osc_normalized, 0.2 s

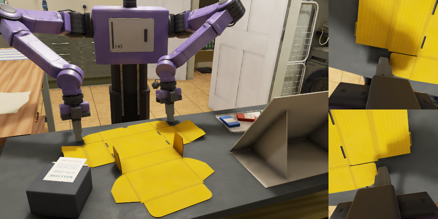R 490 -229 23, 20 4 -98, 27 -96 1, 0. L 391 129 22, 20 7 -98, 27 -96 -2, 0. Base. Camera 1360 -107 521, -89 19 -42, 20 98 3

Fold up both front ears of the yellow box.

[0.002, 0.007, -0.036, 0.000, 0.000, 0.000, 1.00, 0.005, -0.004, -0.034, 0.000, 0.000, 0.000, 1.00, 0.000, 0.000, 0.000]
